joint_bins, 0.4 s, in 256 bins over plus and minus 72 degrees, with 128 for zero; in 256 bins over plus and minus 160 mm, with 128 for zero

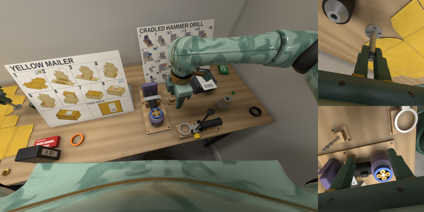R joints 92 27 -96 114 117 -102 16, 382 -73 162, 0 0 -100, -98 -22 0, 60. L joints 66 83 -83 65 99 -54 41, 422 722 99, 33 27 -91, -64 76 -1, 11. Torso joints 395. Base. Camera 116 0 556, 51 -1 -86, -1 -100 0

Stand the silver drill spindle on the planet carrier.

128 152 132 126 131 125 103 139 133 153 137 169 128 112 138 0 128 128 128 128
